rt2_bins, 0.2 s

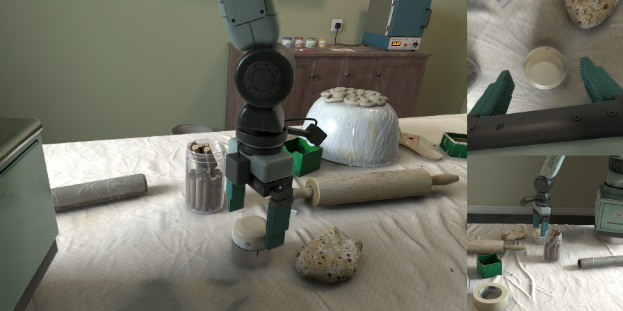R 363 168 69, 1 0 -100, 46 -89 0, 94. Camera 281 -269 384, 9 90 -43, 100 -8 6

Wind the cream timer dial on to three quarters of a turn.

0 123 126 149 134 116 128 0
